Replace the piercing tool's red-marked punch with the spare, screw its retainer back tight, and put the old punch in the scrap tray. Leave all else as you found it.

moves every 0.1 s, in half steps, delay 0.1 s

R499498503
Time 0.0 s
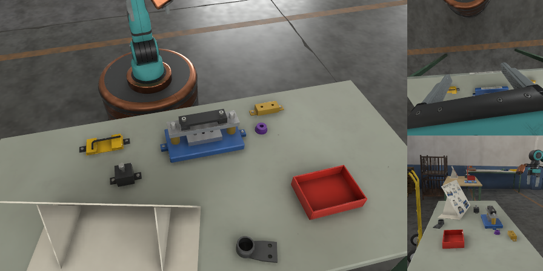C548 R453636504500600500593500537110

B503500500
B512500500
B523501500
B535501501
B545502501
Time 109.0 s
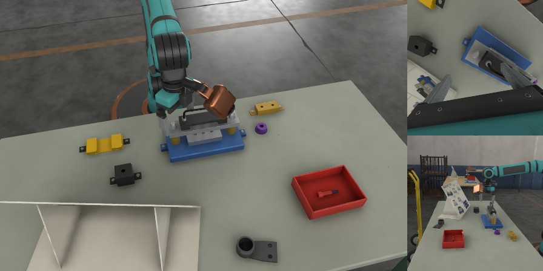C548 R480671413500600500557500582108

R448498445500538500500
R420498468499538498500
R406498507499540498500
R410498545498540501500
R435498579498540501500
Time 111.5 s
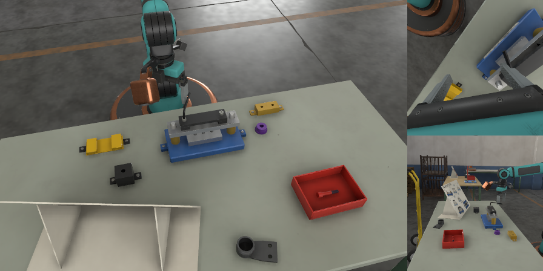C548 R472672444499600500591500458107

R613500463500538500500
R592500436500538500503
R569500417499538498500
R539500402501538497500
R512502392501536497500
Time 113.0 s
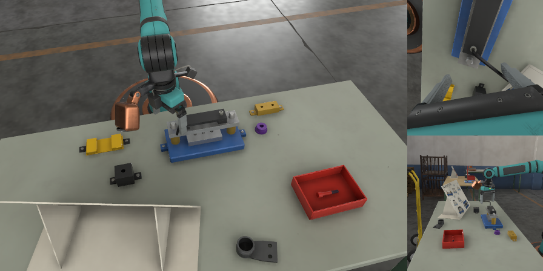C548 R472672415502600500570499429110

R445500514
R452500513
R460500510
hold
hold
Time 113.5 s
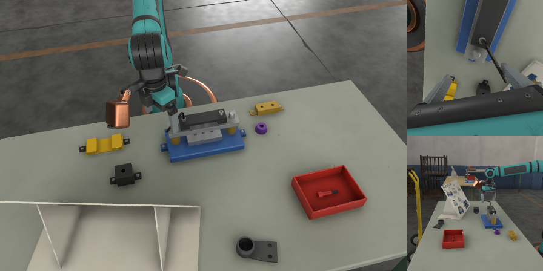C548 R467672417502600499570498428110

hold
R471500506503516505500
R470500509503518505500
hold
hold
hold
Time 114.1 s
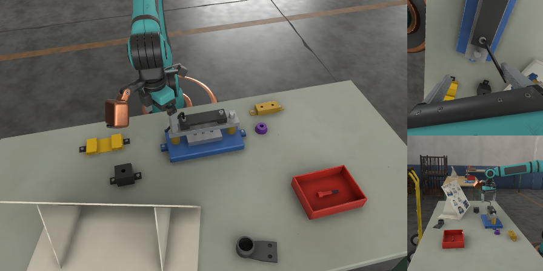C548 R467672417502600499569498427110

R489500497501500506500
R507498489501486506500
R527498479501472506500
R546498472501466506460
R560498468502460503460
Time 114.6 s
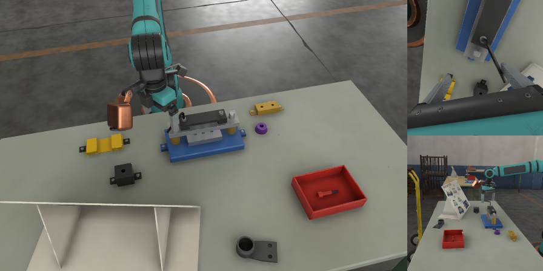C548 R468672415501600500576499435110

R559496469501460502460
R542496480500470500460
R523496491500482500460
R508498498499494498476
hold
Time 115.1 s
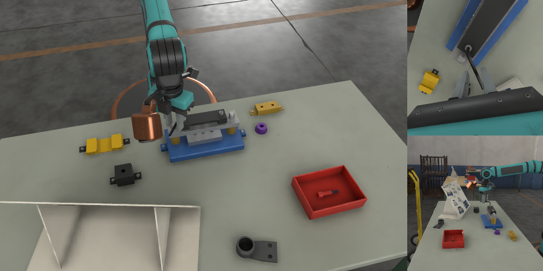C548 R477672411499600500588501453022

hold
R499498503500500500500
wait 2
R501498502495498487500
R503498501491498473500
R503498501488498461500
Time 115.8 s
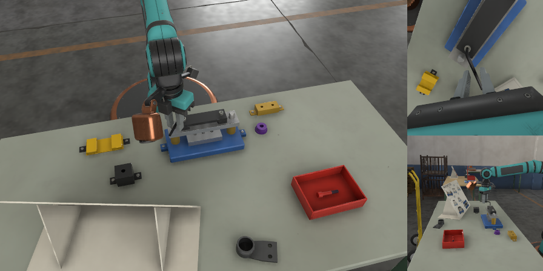C548 R478672410503600499589497454022

R503498498485498455500
R503498498485498455500
R503496498484498454500
R503494501485498455500
R502494499482498455500
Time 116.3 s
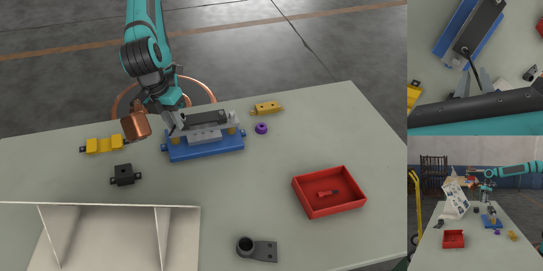C548 R478672410532594490584467457022

R503494501483498456500
R502492499482498455500
R502494499485498455500
R500492500483498456500
R500492500483498456500
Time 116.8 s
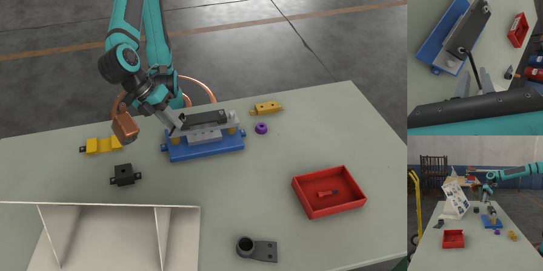C548 R479671409559578481570438464022

R501490502482498455500
R500492500482500455500
R500492500484500458500
R500492500489500469500
R501496502
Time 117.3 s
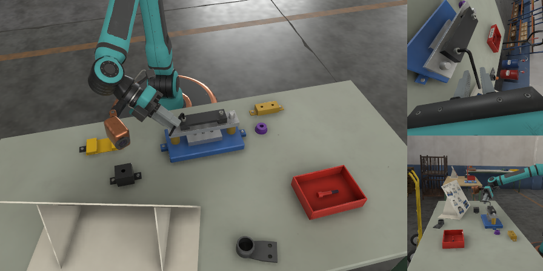C548 R479670409580555474548417473022

hold
hold
hold
R501498502500500500478
hold
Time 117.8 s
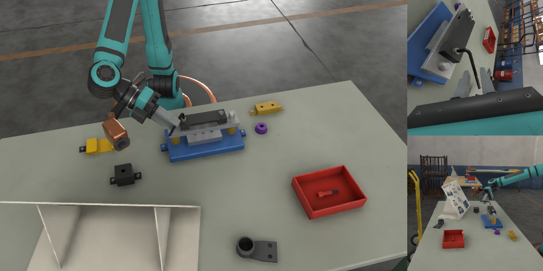C548 R479670409582550473544414474022

hold
hold
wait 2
R499486503
R499474503497498502500
R493462504486494508500
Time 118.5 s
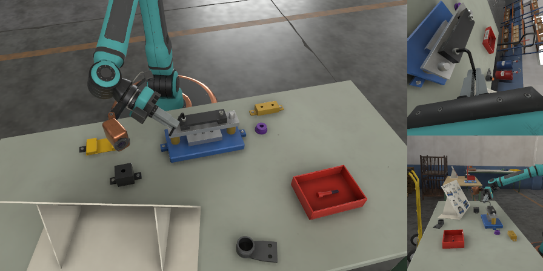C548 R479670409582550473544414474005

R486456504477488516500
R472460508469484523500
R465468512465482528500
R455478515464480529500
R449484516464480529500
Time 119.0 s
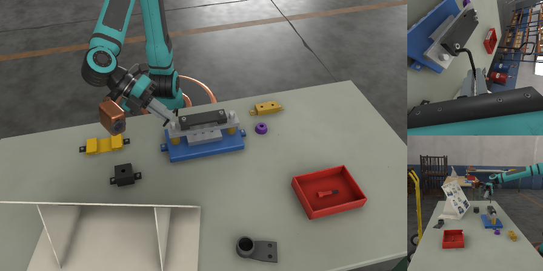C548 R475663410578556471557418494005

R446492516464478529500
R446496516465478531500
R446500516465476531500
R446502516467476531500
R446506516467476531500
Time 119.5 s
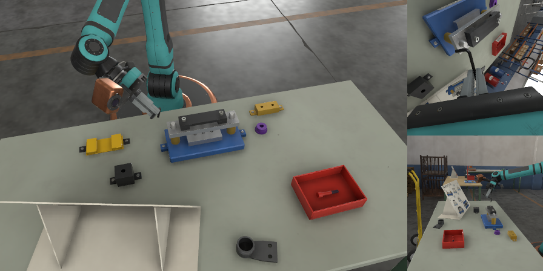C548 R464662413570564468571433523005

R449510516468476533500
R449516516468474533500
R449520516470474532500
R451524515470472532500
R453528514471472534500
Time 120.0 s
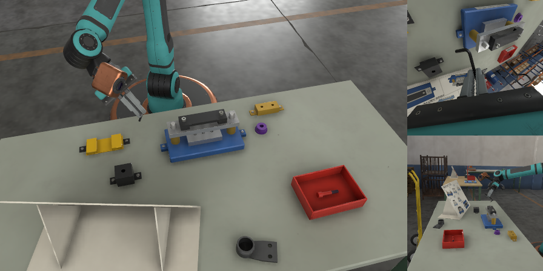C548 R453665416561571464577458548005

R453528514471472534500
R453528514473472533500
R453528514474472534500
R453528514476472533500
R453528514477470535500
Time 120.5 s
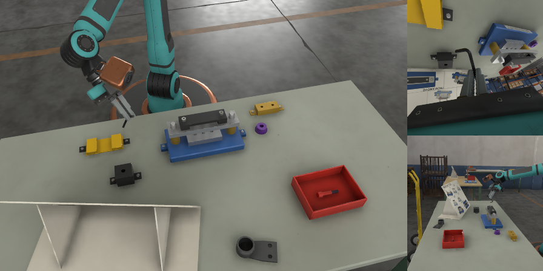C548 R444671418551577461572487569005

R453528514477470535500
R453528514477470535500
R451528515478470534500
R453528514479468536500
R453528514479468536500
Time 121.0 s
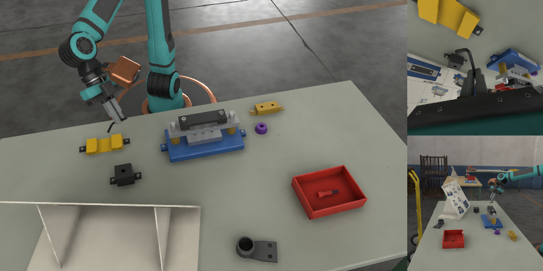C548 R434677421541581458555515582005

R454528513482468536500
R453530514482468536500
R453530514482468536500
R453530514484468535500
R455528515485468537500
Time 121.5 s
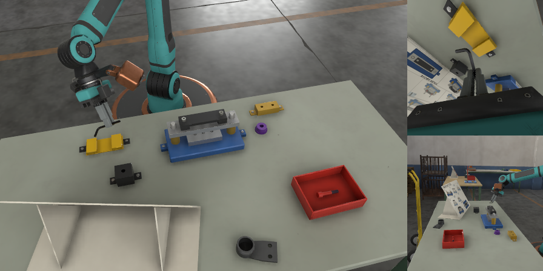C548 R425684423530584455529537588005

R459532513487468536500
R468536510488468538500
R478542506488468538500
R489548504488466538500
R494548501489468537500
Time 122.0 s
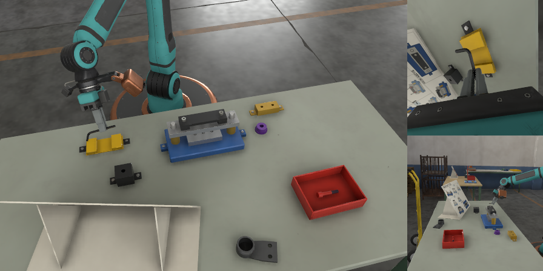C548 R418691425519586453497548587005

R498534501492476526500
R500518500
R499504503499496505500
hold
hold
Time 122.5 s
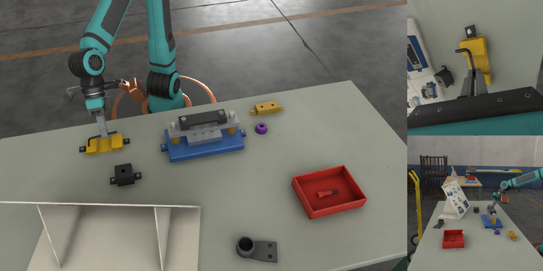C548 R417697425512586451479550584005

hold
R501508502499502503500
R503516501500504507500
R503522501501504509500
R502522499501504509500
R500518500
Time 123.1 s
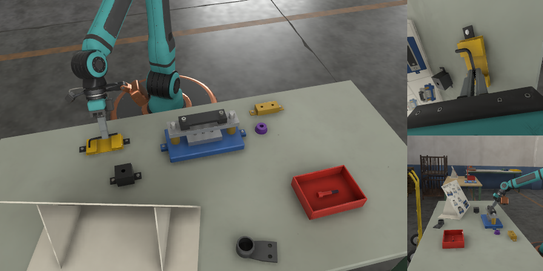C548 R417699425509587451479549584005

R500514500499502503500
R499508503
hold
hold
hold
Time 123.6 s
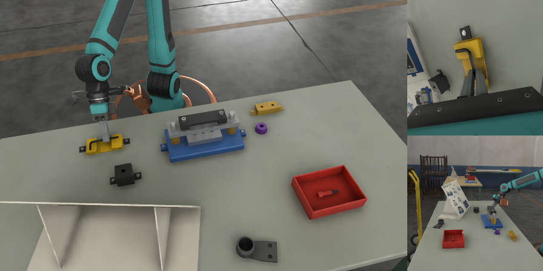C548 R417702424506587451479549585005

R501500502500500500510
hold
hold
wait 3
R499488510
R499470517500500500511
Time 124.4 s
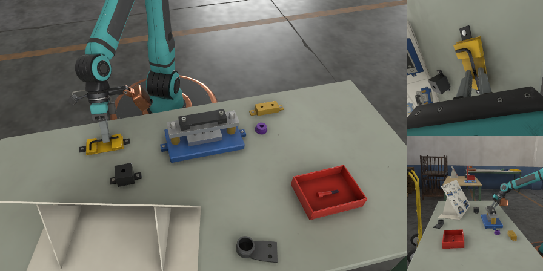C548 R417702424506587451479549585015

R498438520
R498408520500500500522
R498388515
R499376514500500500533
R499374514
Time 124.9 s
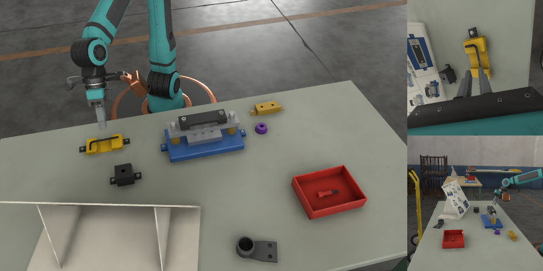C548 R417688428506587451479549585025

R499372514500500500524
R498372515
R498378515
R497412511
R500450507
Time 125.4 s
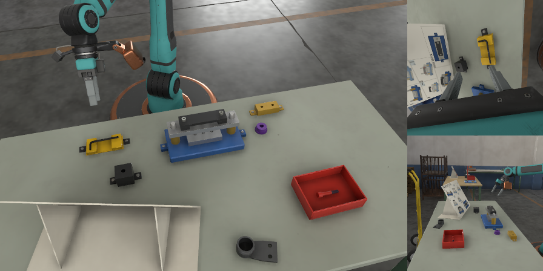C548 R417663430507587451479549585060

hold
hold
hold
hold
hold
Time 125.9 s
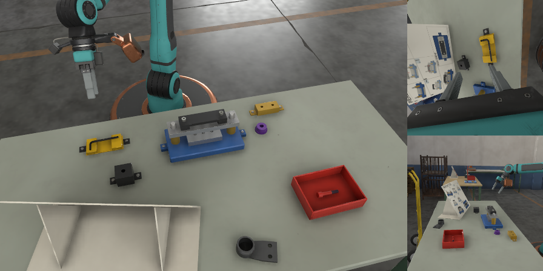C548 R417659431506587451479549585060

hold
hold
hold
hold
hold
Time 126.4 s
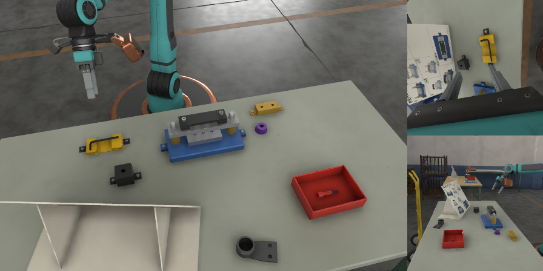C548 R417659431506587451479549585060

done
